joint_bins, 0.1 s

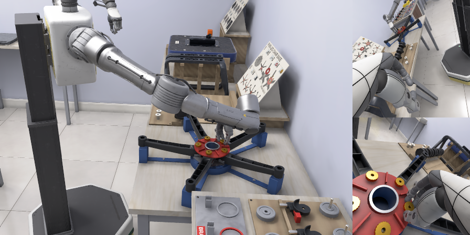R joints 44 70 -63 61 -51 74 73, 574 -445 873, -1 0 -100, -3 100 0, 16, tips 16 35 133, 27 67 135, 6 67 134, -11 44 68. L joints 80 119 -90 103 145 -77 -90, 366 579 1092, 0 0 -100, -17 99 0, 4, tips 17 -36 122, 19 -66 124, 7 -47 80, -11 -43 71. Torso joints 761. Base. Camera -117 -1516 1620, 36 81 -46, 92 -38 4

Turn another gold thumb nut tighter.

125 131 130 133 130 120 136 1 128 129 127 128 127 128 128 127 127 128 128 128 128 128 128 128 128 128 128 9 128 128 128 128 128 128 128 128 128 128 128 128 128 128 128 128
